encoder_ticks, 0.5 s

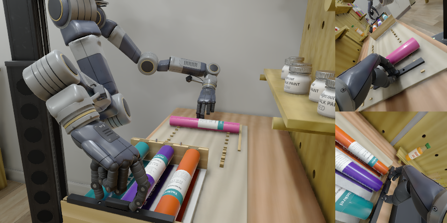R joints 43 26 54 102 13 -100 -70, 210 -587 118, -4 -9 -100, 91 -42 1, 54, tips 15 12 125, 24 81 125, 7 81 126, -10 41 61, -22 40 55. L joints 1 54 -17 27 56 -94 -109, 540 56 36, -5 -11 -99, 41 91 -12, 7, tips 15 -36 124, 24 -59 125, 6 -59 125, -10 -40 62, -21 -39 56. Torso joints 574. Base. Camera 242 -980 395, 13 95 -29, 99 -13 2
2539,2341,2662,3203,2201,912,1255,54,15,12,125,24,81,125,7,81,126,-10,41,61,-22,40,55,2055,2662,1854,2352,2682,978,803,7,15,-36,124,24,-59,125,6,-59,125,-10,-40,62,-21,-39,56,574,0,0,2048

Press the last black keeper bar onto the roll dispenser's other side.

2647,2423,2696,3197,2258,820,1172,55,15,12,125,23,82,125,7,81,126,-10,41,65,-21,40,58,2068,2661,1865,2505,2688,880,916,0,18,-64,112,22,-45,120,5,-45,118,-10,-40,58,-21,-39,53,575,0,0,2048
